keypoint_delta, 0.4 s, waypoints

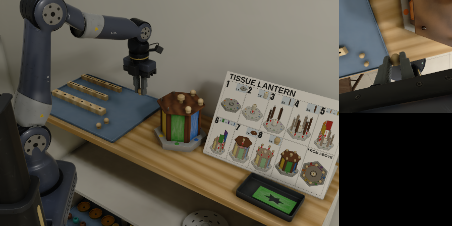R -100 653 1205, 0 100 1, 82 0 -57, 19. Base. Camera 842, 0 53 85, 100 -1 0

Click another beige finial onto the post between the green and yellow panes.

R572483447515500488484500509
